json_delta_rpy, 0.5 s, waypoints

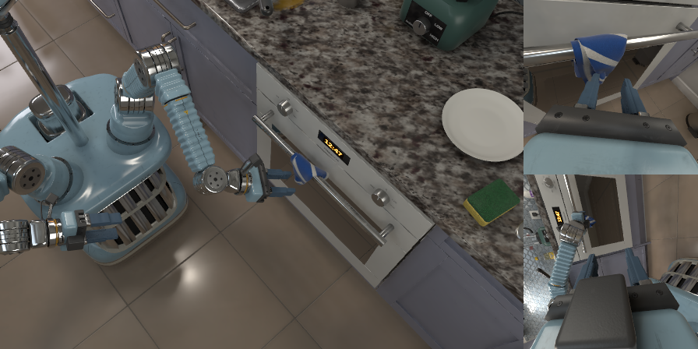R 456 -86 749, 34 83 -44, 0 -47 -88, 52. L 629 337 693, 45 79 -42, 86 -50 0, 40. Camera 1004 -86 1851, -34 30 -89, 65 76 0

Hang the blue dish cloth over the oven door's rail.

{"right": {"position": {"x": 0.5, "y": -0.2, "z": -0.2}, "rotation": {"roll": 0.2, "pitch": -0.3, "yaw": 0.1}}, "left": {"position": {"x": -30.7, "y": -66.0, "z": 30.0}, "rotation": {"roll": -0.1, "pitch": 0.0, "yaw": 0.0}}}
